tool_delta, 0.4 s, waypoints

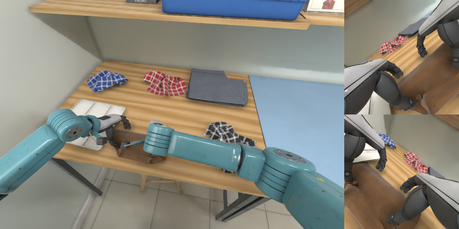R -74 513 315, -17 98 3, 6 -2 100, 75, tips 15 2 125, 21 91 126, 4 92 125. L -197 512 337, 17 98 -3, -30 3 -95, 74, tips 15 -2 125, 21 -91 125, 4 -91 125. Base. Head 9 49. Camera 1324, 0 75 66, 100 0 0

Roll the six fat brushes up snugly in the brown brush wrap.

R498499514500500500501t500500499i500500499m500499500 L497501514500500500500t500501500i500500500m500500500 B500500500
